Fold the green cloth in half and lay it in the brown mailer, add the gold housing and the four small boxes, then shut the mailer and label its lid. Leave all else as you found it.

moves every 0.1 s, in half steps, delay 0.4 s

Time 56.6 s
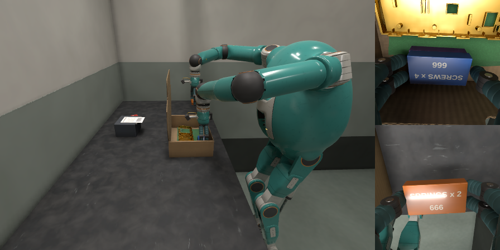C526 R514594536500600500497500600069t500455646i512541646m488541646e565528591 L519615454500600500497500600079t500551645i512454647m488454646e543536387

hold
R502502461 L500452500
R505504420 L499408498
R507502404 L502404485
R508504406 L508426467
R506504407 L512452443
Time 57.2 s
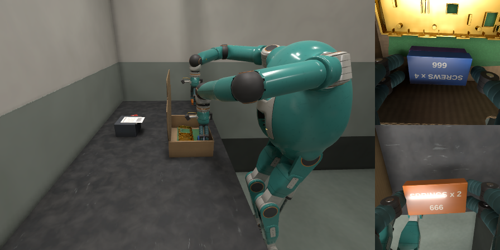C526 R514594536500600500498500600069t500455646i512541646m488541646e565527591 L519615454501600500497500600083t500551645i512451647m488451646e543536387

R506504407e458506436 L517474424500500500500
R506504407498500501500e461504433 L519488413
R508502406 L519490409
R509504408 L520494407
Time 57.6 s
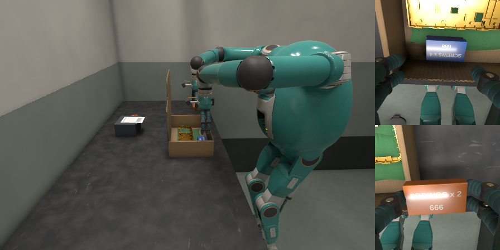C526 R515595515500600500497500600069t500455646i512541646m488541646e555531581 L520595449500600500497500600083t500551645i512451647m488451646e545526381

R506504414 L519492409
R502502447 L519492409
R501500483 L520492407e566478443
L522492409e569476448
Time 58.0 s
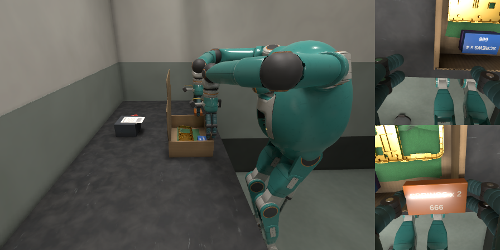C526 R517596494500600500497500600069t500455646i512541646m488541646e546532566 L524592430500600500497500600083t500551645i512451647m488451646e554522365

L519494416e565480457
L511496449
L503498482
hold
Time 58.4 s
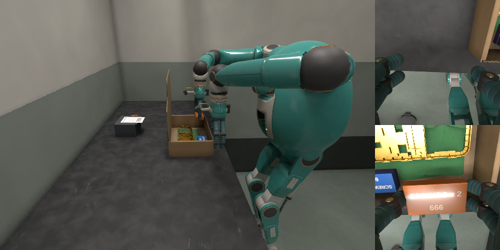C526 R518596485500600500497500600069t500455646i512541646m488541646e542534556 L528591409500600500497500600083t500551645i512451647m488450646e569518351

hold
hold
hold
R499540498
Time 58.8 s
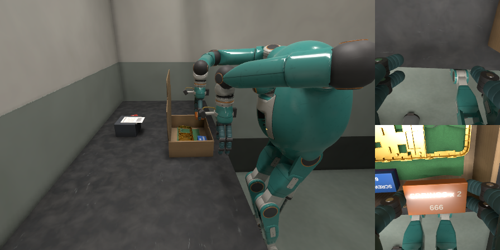C526 R518596485500600500497500600069t500455646i512541646m488541646e542534556 L530590400500600500497500600083t500551645i512451647m488450646e578516345

R499580498
R501592502
R500580500
R500564500
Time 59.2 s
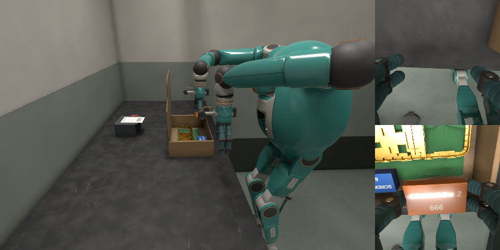C526 R518596485500600500497500600069t500455646i512541646m488541646e542534556 L530590400500600500497500600083t500551645i512451647m488450646e578516345

R502544499t500509500i500493500m500493500
R501522502t500503500i500498500m500498500
Rt500499500i500501500m500501500
Rt500498500i500502500m500502500
